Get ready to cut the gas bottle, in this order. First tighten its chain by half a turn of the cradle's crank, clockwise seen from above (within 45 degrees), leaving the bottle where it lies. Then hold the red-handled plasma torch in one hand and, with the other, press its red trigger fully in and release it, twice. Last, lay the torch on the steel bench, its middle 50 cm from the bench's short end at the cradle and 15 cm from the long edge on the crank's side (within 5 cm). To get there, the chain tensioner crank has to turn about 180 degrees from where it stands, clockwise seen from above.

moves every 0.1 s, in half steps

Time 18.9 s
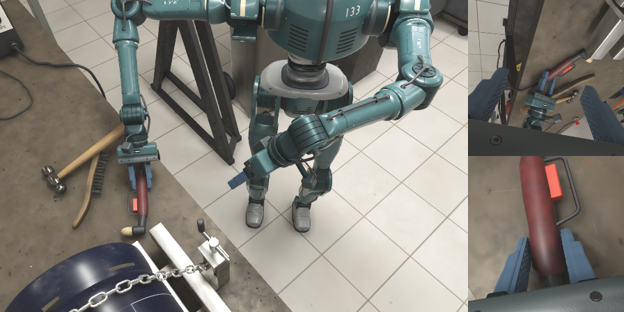C553 R429735396505578438402493483033e425646488 L504678369447584512434468432080e598637401

hold
hold
R500502500501500502519
hold
hold
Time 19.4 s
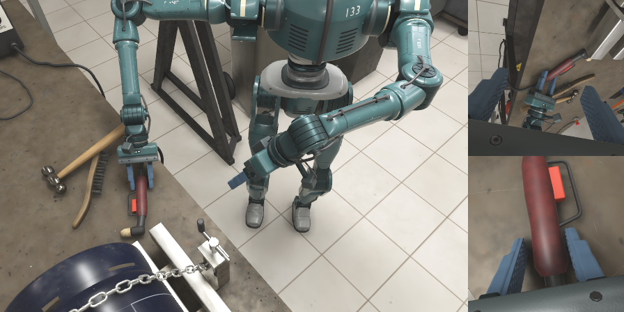C553 R429736396505578438402492483047e425646488 L504678369447584512434468432080e598637401

hold
R500500500
hold
R501496502502500499503
R500482507
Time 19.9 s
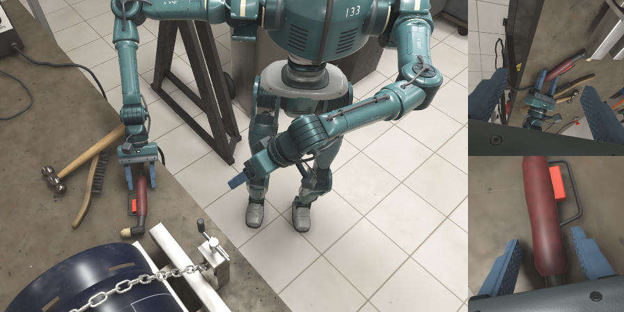C553 R430735396505579439402493482055e425646488 L504678369447584512434468432080e598637401

R498462514500500500509
R497438520
R498422521500500500512e508486564 Le502500499
R499414518
R500422513500500500508
